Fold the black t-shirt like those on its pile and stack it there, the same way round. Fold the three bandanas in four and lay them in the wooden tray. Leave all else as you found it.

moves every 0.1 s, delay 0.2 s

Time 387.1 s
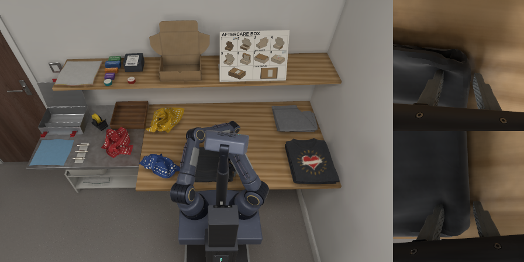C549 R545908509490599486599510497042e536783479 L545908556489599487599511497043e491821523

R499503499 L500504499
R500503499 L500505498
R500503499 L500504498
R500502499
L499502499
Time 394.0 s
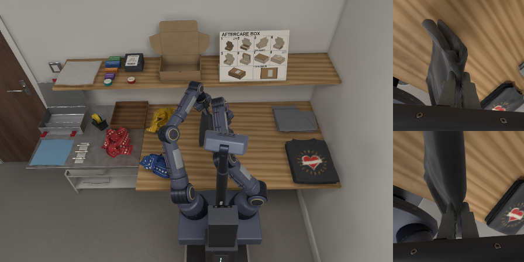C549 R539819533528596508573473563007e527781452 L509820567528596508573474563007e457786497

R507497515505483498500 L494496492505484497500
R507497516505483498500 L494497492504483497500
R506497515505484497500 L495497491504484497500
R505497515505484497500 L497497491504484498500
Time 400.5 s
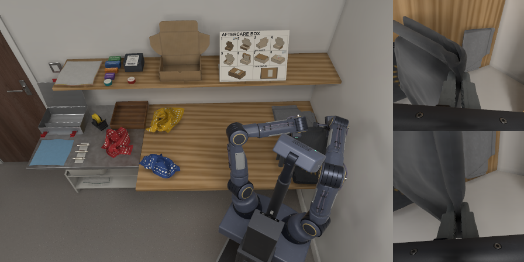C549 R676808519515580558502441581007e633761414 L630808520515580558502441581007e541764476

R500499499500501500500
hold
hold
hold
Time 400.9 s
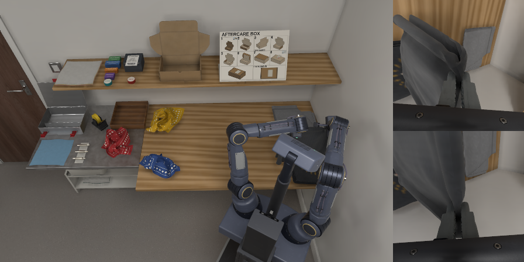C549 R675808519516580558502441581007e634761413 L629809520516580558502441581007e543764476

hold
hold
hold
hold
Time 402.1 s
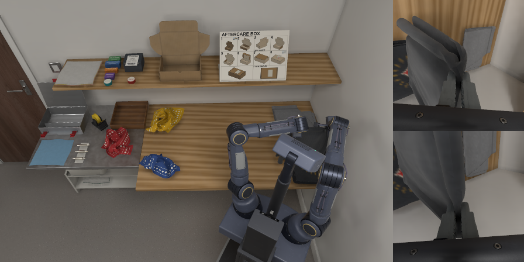C549 R675808519516580558502441581007e634761413 L629809520516580558502441581007e543764476

hold
hold
hold
hold
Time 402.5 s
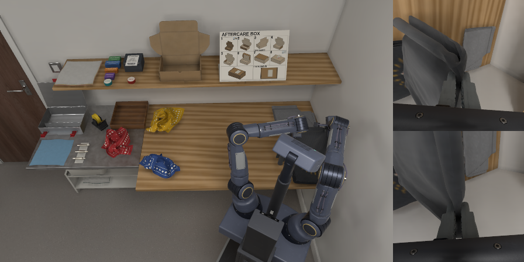C549 R675808519516580558502441581007e634761413 L629809520516580558502441581007e543764476

hold
hold
hold
hold
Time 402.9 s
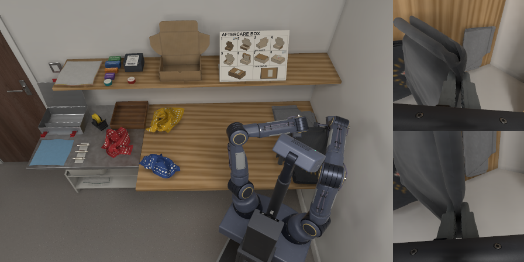C549 R675808519516580558502441581007e634761413 L629809520516580558502441581007e543764476

hold
hold
hold
hold
hold
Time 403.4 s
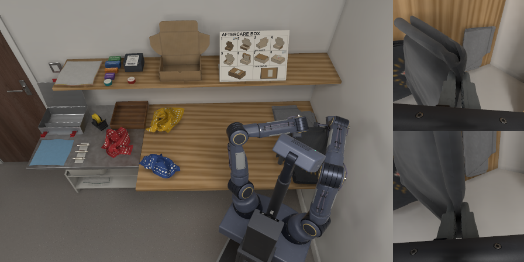C549 R675808519516580558502441581007e634761413 L629809520516580558502441581007e543764476

hold
R500499503501500501500 L500499503501500501500
R500499508 L500499508
R499500515502500502500 L499500515502500502500
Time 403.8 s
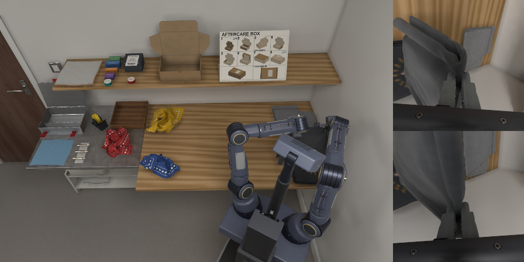C549 R676808519516580558502441581007e634761413 L629809520516580558502441581007e543764476

R498500520504500503500 L498500520504500503500
R497499525505500504500 L497499525505500504500
R496498529505500505500 L496498528505500504500
R495499531505500505500 L495499530505500504500
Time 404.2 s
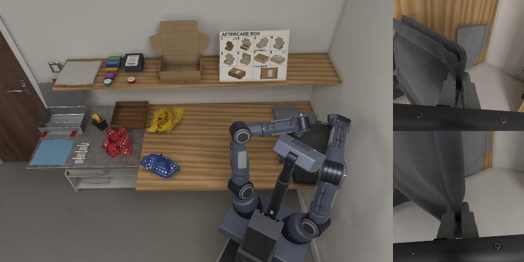C549 R680809525516577562502437578007e636762418 L634809527516577562502437578007e546765478

R495499531506500505500 L495499530505500505500
R493499531506500505500 L494499531506500505500
R493499530506500505500 L493499531506500505500
R491499530506500505500 L491499530506500505500
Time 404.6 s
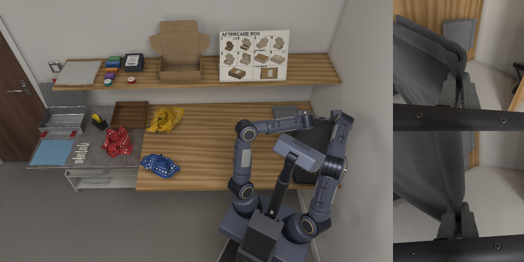C549 R687809537515571569502430571007e640764426 L641809538515571569502430571007e554766482

R490499529506500505500 L490499529505500504500
R489499529505500505500 L489499529505500504500
R489500529505500504500 L489499529505500504500
R489500529505500504500 L489500528505500504500
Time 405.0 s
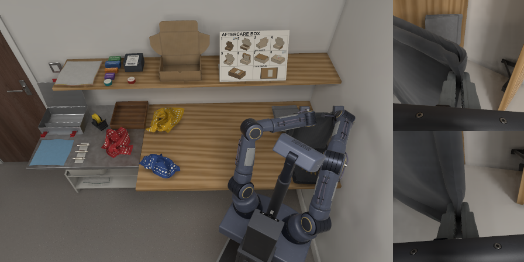C549 R693809549515564576501423564007e645769435 L647809550515564575501424564007e561768486

R489500528505500504500 L488501528505500504500
R489501528505501504500 L488502528505501504500
R488502528505500504500 L488502528505501504500
R488502529505500504500 L488502529505500504500
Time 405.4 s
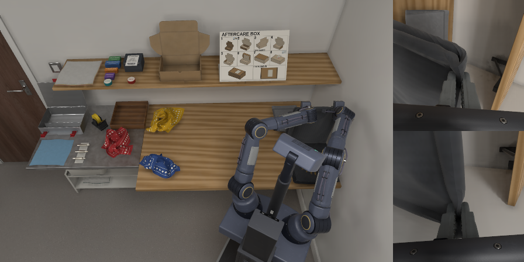C549 R698809562516557580501418558007e650775445 L652809563515557581501418558007e568772490

R489502529505500504500 L488502528504500504500
R489502524505500504500 L490502524504500503500
R491501520504500503500 L491501521504500502500
R493500514503500503500 L494501514503500502500
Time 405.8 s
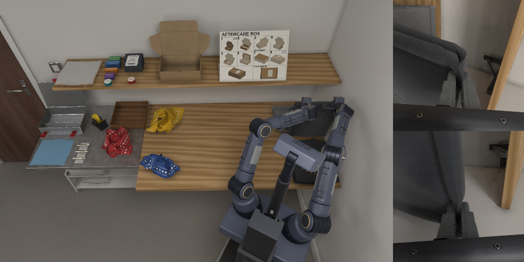C549 R703811575516551585501414551007e655784455 L657811576516551585502414551007e575776494

R496500510 L495500509502500502500
R498499504 L498499504
hold
hold
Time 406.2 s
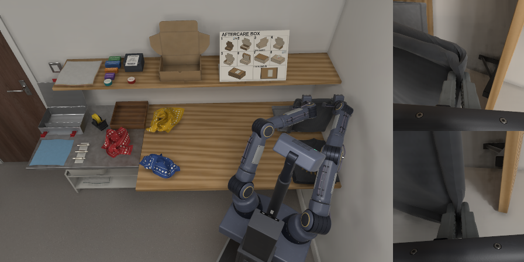C549 R705812582516547587501412548007e659792461 L659812583516547587501412547007e579780497

hold
R500499499501500501500
hold
R500499498501500500500
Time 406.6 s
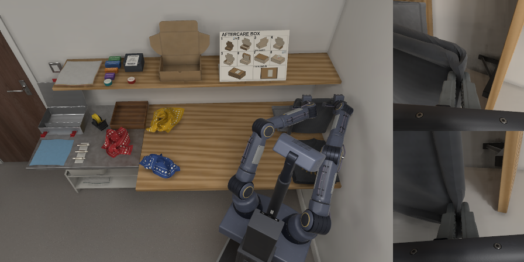C549 R705812582516547587501412547007e659792462 L659812583516547587501412547007e579780497

L501499498
hold
R501499499
hold
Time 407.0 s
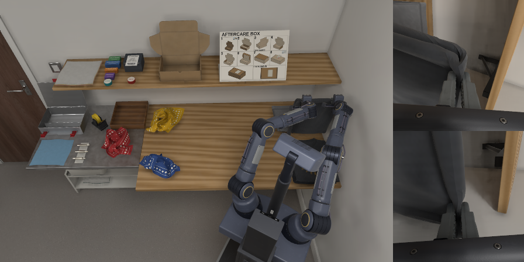C549 R705812582516547587501412547007e659792461 L659812583516547587501412547007e579780497

hold
hold
hold
hold
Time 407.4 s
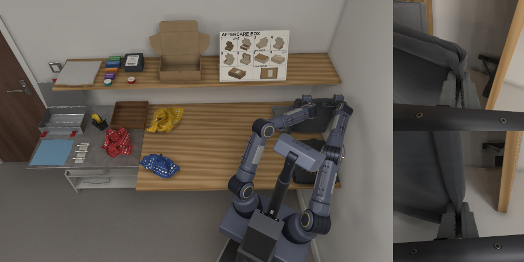C549 R705812582516547587501412547007e659792461 L659812583516547587501412547007e579780497

hold
hold
hold
hold
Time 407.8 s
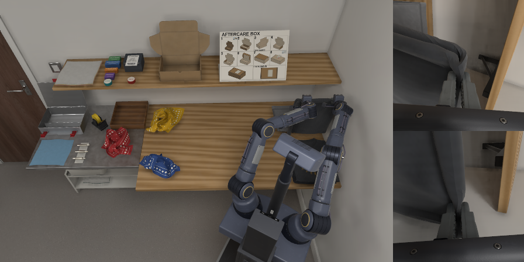C549 R705812582516547587501412547007e659792461 L659812583516547587501412547007e579780497

hold
hold
hold
R501502498 L501502498
R502506497 L501506498
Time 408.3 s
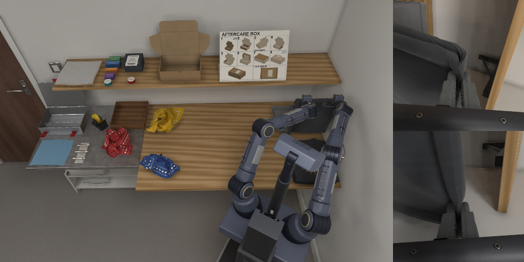C549 R705812582516547587501412547007e659792461 L659812583516547587501412547007e579780497

R503511496 L502511497e497503503
R504514496 L504515495
R506520494e501496497 L505520493501500500500
R508523493e504495496 L506523492
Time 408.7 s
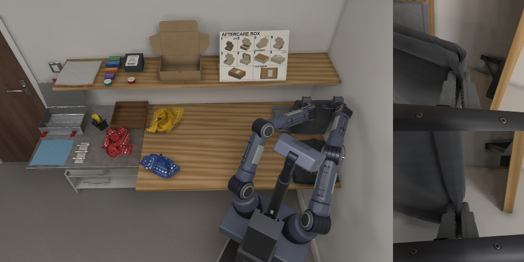C549 R705816581516546587501412547007e659790460 L659815582516547587501412547007e579780497

R508523491 L507524491
R509522490 L509523490
R510522489 L510522489
R511522488 L511522488
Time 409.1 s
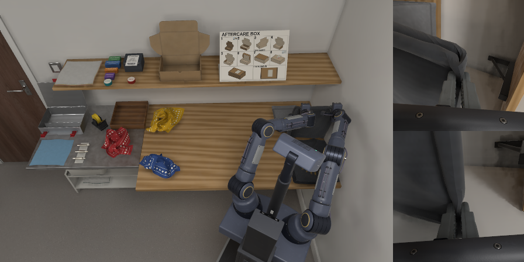C549 R706825577516546587501412547007e659787457 L659825578516546587501412547007e579780497

R511521486500500501500 L511521487
R512520486 L511520486
R512520486 L512520485
R512519486 L512519485
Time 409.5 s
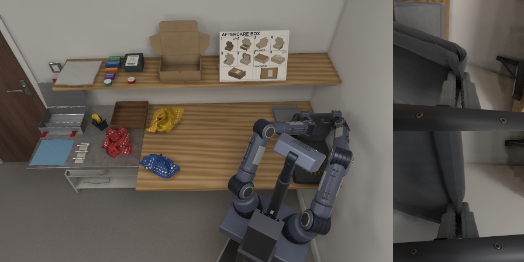C549 R706835570516546587501412547007e664784451 L659835571516546587501412547007e580780496

R512519485 L512519485
R512519484 L512518485
R513519484 L512518485
R513519484500500500500 L512518484
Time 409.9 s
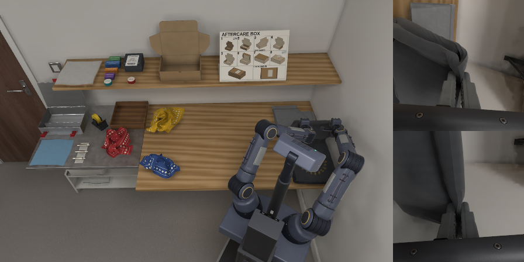C549 R706844562516546587501412547007e673783444 L659844563516546587501412547007e582780494

R512517484 L512518484
R512517484 L513518483
R513517484 L513518484
R512517484 L513517484
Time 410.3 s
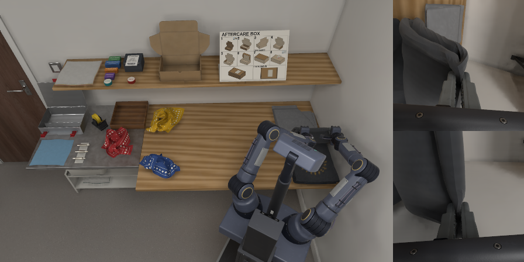C549 R705852554516546587501412547007e687787435 L659852555516546587501412547007e585780493

R512517484 L513517483
R512516484 L513516483
R513516483 L513517483
R513516483 L513517483
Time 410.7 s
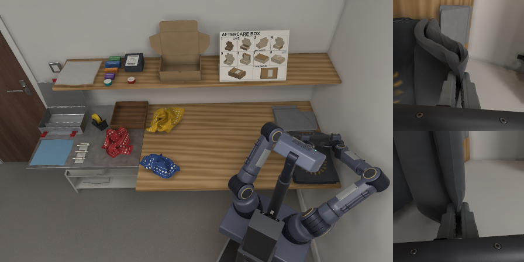C549 R705860545516546587501412547007e698793426 L659859546516546587501412547007e589781491

R512514485 L511514485e507506506
R501500499 L498495504e497500500
R500499498
hold
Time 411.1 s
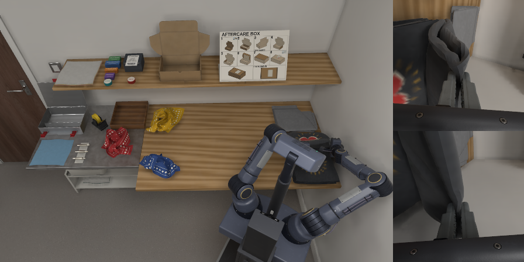C549 R705863541516546587501412547007e703797422 L659866539516546587501412547007e594783489

hold
hold
hold
hold
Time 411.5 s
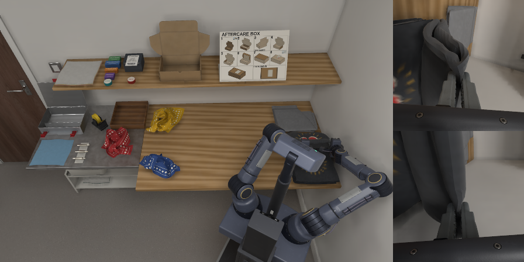C549 R705863541516546587501412547007e703797422 L659863542516546587501412547007e592782490

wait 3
Re492494500
Re486488498
Re485488498
Re485490498
Re486491498
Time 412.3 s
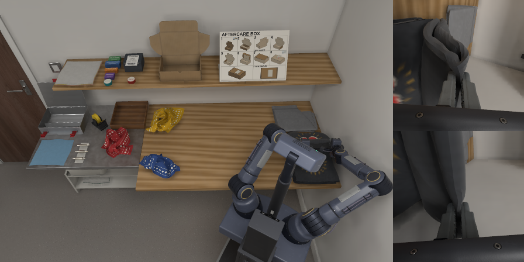C549 R705863541516546587501412547007e701794423 L659863542516546587501412547007e592782490

R499499499e486492498
Re486492498
Re486492498
Re486493499
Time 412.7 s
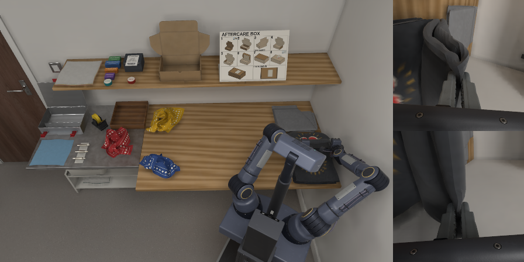C549 R705863541516546587501412547007e695790426 L659863542516546587501412547007e592782490

Re486493498
Re485493498
Re484493498
Re483493498
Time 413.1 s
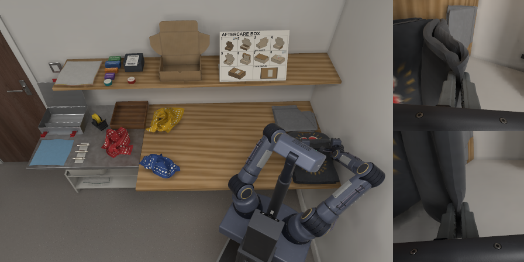C549 R705863541516546587501412547007e690786429 L659863542516546587501412547007e592782490

hold
Re492498499
hold
hold
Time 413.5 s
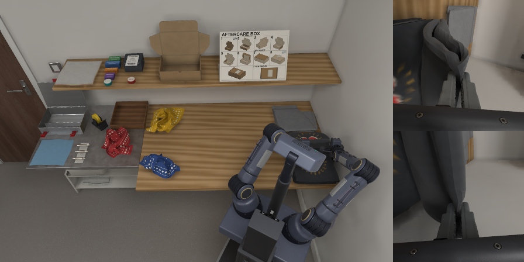C549 R705863541516546587501412547007e685783432 L659863542516546587501412547007e592782490

hold
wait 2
R499499499 L499499499 B500501499
R497499501 L498499500 B499502497
R495499502501499500500 L496499501500499500500 B497503495
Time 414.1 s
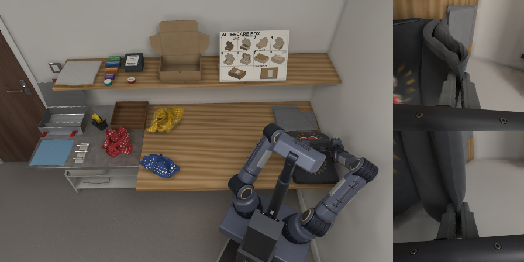C549 R705863541516546587501412547007e684783433 L659863542516546587501412547007e592782490

R494498503501498500500 L495499501500498500500 B496505492
R493498504500498500500 L495499501501498500500 B495506490
R491499506500498500500 L493499503501497500500 B495508488
R489500507500497500500 L492499504500497500500 B494509486
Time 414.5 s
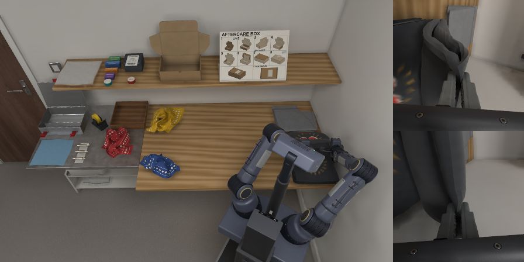C549 R705863541516546587501412547007e683784432 L659863542516546587501412547007e592782490

R488499508501496500500 L491499504500497500500 B493510484
R487498508501496500500 L491500503500497500500 B492511483
R486498508500496501500 L491499504500496500500 B491512481
R485499509500496501500 L489498505500496500500 B491513480
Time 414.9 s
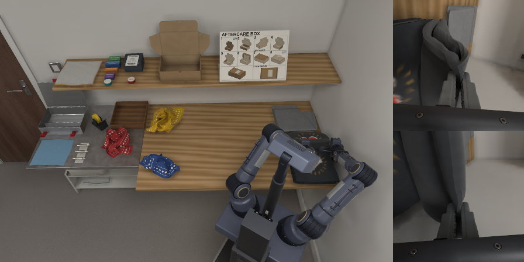C549 R705863541516547587501412547007e683788429 L659863542516546587501412547007e591783490

R485499509501496500500 L489499505501496500500 B491513479
R483499509501496500500 L489499505501496500500 B491513479
R484499509500496500500 L489499504500496500500 B491513479
R485499509500496501500 L489499504500496500500 B491513479
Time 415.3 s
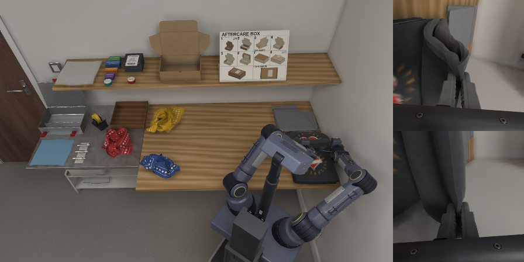C549 R705863541516546587501412547007e683795424 L659863542516546587501412547007e590785490

R484498508501496501500 L489500504500496501500 B491513479
R485499507501496500500 L490499504500496500500 B491513480
R485498506500497500500 L490499503500496500500 B491512481
R486499506500497500500 L490499503501496500500 B492511483
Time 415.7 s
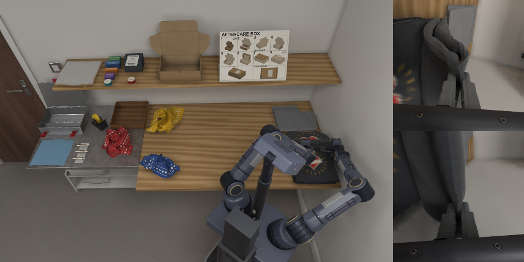C549 R706863541516546587501412547007e683804419 L660863542516546587501412547007e589786491

R487499505501497501500 L491499503501497500500 B493511484
R488499505501497501500 L491499502500497500500 B494509485
R490499504500497500500 L492499501 B494508487
R493499503500498500500 L495499501500498500500 B495507490
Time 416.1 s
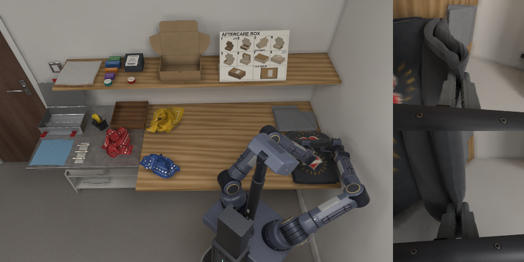C549 R705863541516546587501412547007e680812416 L660863542517546587501411547007e588788491

R494499501 L496499500 B496505492
R494498500501499501500 L497499500 B498503495
L499499500 B499502497
L499499500500499501500
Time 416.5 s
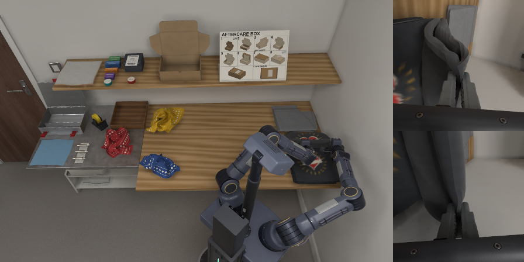C549 R705863540517546587501412547007e677816415 L659863541517546587501412547007e587788492

R499498499500500500500
hold
hold
L500499498
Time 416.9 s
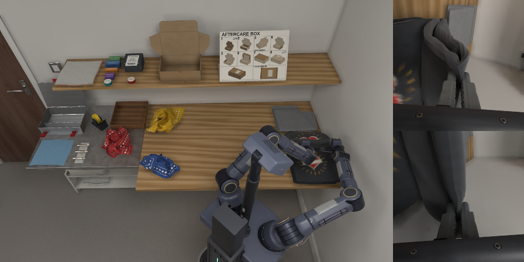C549 R706863540516546587501412547007e677817415 L660863542516546587501411546007e587789492

hold
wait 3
R501501497 L501501497
R504503496 L503503496
R507506494 L507506494
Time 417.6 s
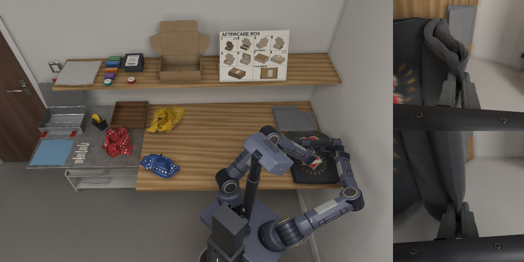C549 R705863540516546587501412547007e677817415 L660863541516546587501411546007e587789492

R509509492 L509509492
R511512490 L512512490
R514514489 L513514488
R515514488 L514514488
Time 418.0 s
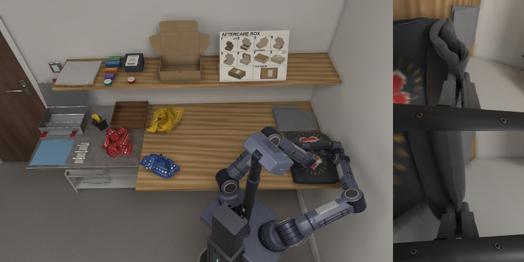C549 R705866536516546587501412547007e678817412 L659866537516546587501411546007e589789490

R515514488 L515514489
R514514488500499500500 L515515488
R514514488 L514514488
R514514489 L514514489500500499500
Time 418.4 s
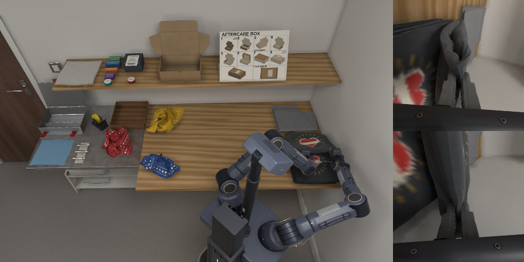C549 R705873528516546587501412547007e679816407 L659873529516546587501411546007e592792487

R514514489 L514514489
R515515488 L515515488
R515514488 L516514488
R515514488 L516515488
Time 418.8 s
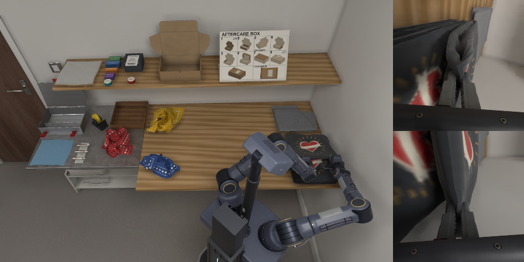C549 R705880521516546587501412547007e681818401 L659879522516546587501412547007e596794484

R515513489 L515514489
R515513489 L515513488
R515513488 L515513488
R515512488 L516512488
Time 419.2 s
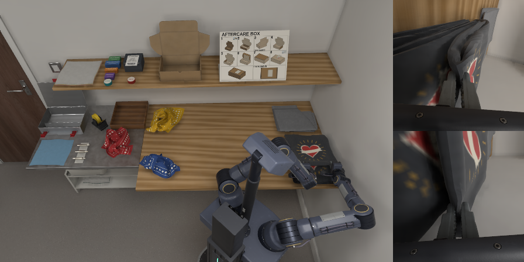C549 R705886512516546587501412547007e683820394 L658886514516546587501412547007e600798480

R515512487 L516512488
R514510488 L514510489
R512508490 L512509490
R508505493 L508506493
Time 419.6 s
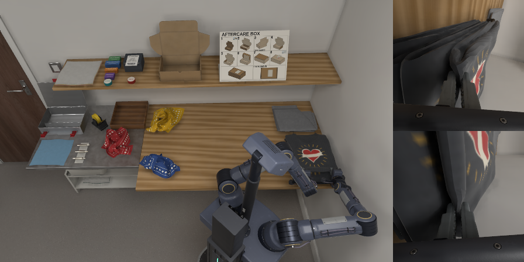C549 R704892504516546587501412547007e684823387 L658891505516546587501412547007e604802475

R505504495 L505504495
R503502497 L503501497
hold
hold
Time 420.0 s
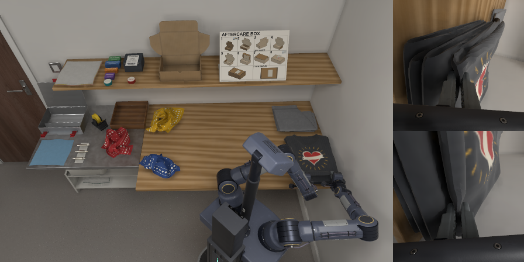C549 R704894500516546587501411547007e684826383 L658894501516546587501412547007e606804472

hold
R500499498 L500499498
R501499497 L501499497
R503498496 L503498496e498502502
R504498496 L504498496e499501501
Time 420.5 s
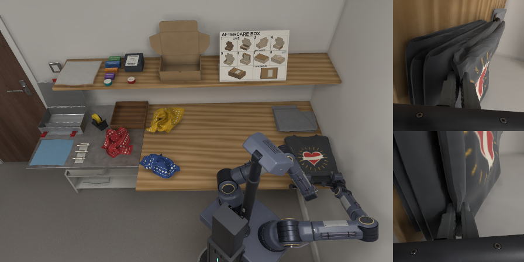C549 R704894500516546587501412547007e684826382 L658894501516546587501412547007e606805471

R504498496500500499500 L503498496499500500500
R504498496 L504498496
R503498496 L503498496
R502498497 L502498497
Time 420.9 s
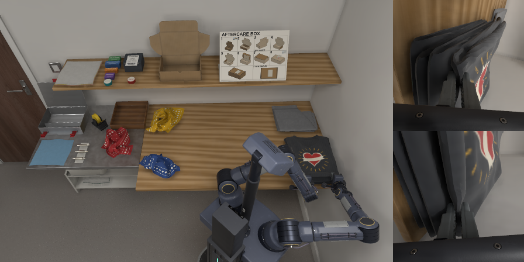C549 R704893497516547587501412547007e684826380 L658893499516547587502412547007e606805471

hold
hold
R499499498500501500500
hold
